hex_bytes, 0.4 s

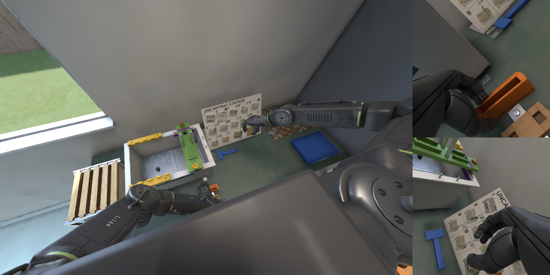R 216 567 399, 0 100 0, -81 0 58, 24, tips 13 21 104, 20 57 105, 5 57 105, -9 34 56, -18 33 50. L -1 830 164, -1 100 -1, 26 -1 -96, 30, tips 12 -18 105, 20 -60 105, 5 -61 106, -8 -34 56, -18 -33 50. Base. Head -19 57. Camera 863, 0 84 54, 100 0 0

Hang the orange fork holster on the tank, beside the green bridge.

800800800800800800B57800800800800800800800800800800800800800800800800800800800800800C1A7FF7A48008008457F780084D801800800800800800800800800800800800
